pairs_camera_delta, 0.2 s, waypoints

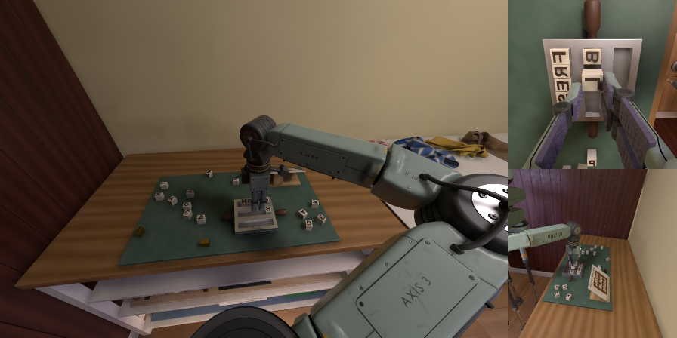R 12 109 550, 0 78 62, 10 62 -78, 23. Base. Camera 514, 0 -79 -62

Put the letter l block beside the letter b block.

position x=+0 y=+5 z=+4 grip=-23 | base forward=+0 left=+0 turn_left=+0.0
